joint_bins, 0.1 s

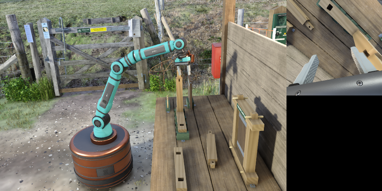R joints -10 21 54 -5 97 -71, 866 117 436, 15 -6 -99, -97 17 -16, 71. Base. Camera 1536 -1554 1011, -49 78 -38, 86 50 -8

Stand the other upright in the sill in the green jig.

130 130 132 122 118 153 176 128 128 128
